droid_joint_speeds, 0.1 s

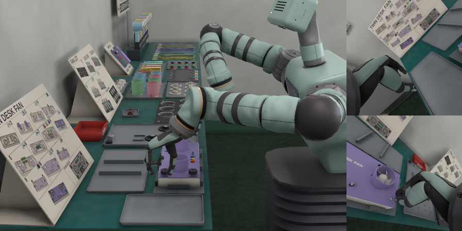R joints 116 56 -97 134 -152 107 -87, 451 -114 83, 1 0 -100, 94 -35 1, 11, tips 13 23 104, 13 55 105, 6 37 57. L joints 77 98 -58 121 92 -70 72, 527 329 132, 0 0 -100, -100 0 0, 18, tips 13 -17 105, 13 -61 105, 5 -36 62. Torso joints 153. Base. Camera 453 1460 618, 3 -96 -29, -100 -3 -1

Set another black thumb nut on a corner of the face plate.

[-0.06, -0.06, -0.04, 0.03, -0.08, -0.02, 0.08, 1.00, 0.000, 0.000, 0.000, 0.000, 0.000, 0.000, 0.000, 0.000, 0.000, 0.00, 0.00, 0.00, 0.01, 0.00, 0.00, 0.00, 0.77, 0.000, 0.000, 0.000, 0.000, 0.000, 0.000, 0.000, 0.000, 0.000, 0.000, 0.000, 0.000, 0.00]
